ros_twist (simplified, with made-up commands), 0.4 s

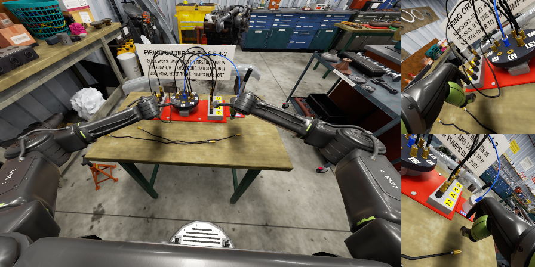R 632 -128 110, 19 -5 -98, 98 -4 19, 15, tips 15 26 124, 15 67 125, 6 44 74, -10 40 66, -22 39 59. L 615 256 124, 31 13 -94, -87 -37 -34, 14, tips 15 -26 124, 15 -68 125, 6 -43 74, -10 -40 66, -21 -39 60. Base. Head 3 49. Camera 102 5 570, 65 4 -76, 6 -100 0

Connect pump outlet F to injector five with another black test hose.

right_twist: {linear: {x: -0.040, y: -0.036, z: -0.032}, angular: {x: -0.57, y: -0.02, z: 0.17}}
right_gripper: {position: 0.015}
right_thumb: {thumb_x: 0.000, thumb_y: 0.000, thumb_z: 0.000}
right_index: {index_x: 0.000, index_y: 0.000, index_z: 0.000}
right_middle: {middle_x: 0.000, middle_y: 0.000, middle_z: 0.000}
right_ring: {ring_x: 0.000, ring_y: 0.000, ring_z: 0.000}
right_little: {little_x: 0.000, little_y: 0.000, little_z: 0.000}
left_twist: {linear: {x: -0.028, y: 0.094, z: -0.034}, angular: {x: 0.56, y: 0.16, z: -0.37}}
left_gripper: {position: 0.015}
left_thumb: {thumb_x: 0.000, thumb_y: 0.000, thumb_z: 0.000}
left_index: {index_x: 0.000, index_y: 0.000, index_z: 0.000}
left_middle: {middle_x: 0.000, middle_y: 0.000, middle_z: 0.000}
left_ring: {ring_x: 0.000, ring_y: 0.000, ring_z: 0.000}
left_little: {little_x: 0.000, little_y: 0.000, little_z: 0.000}
cmd_vel: {linear: {x: 0.000, y: 0.000}, angular: {z: 0.000}}
head: {pan: 0.00, tilt: 0.00}
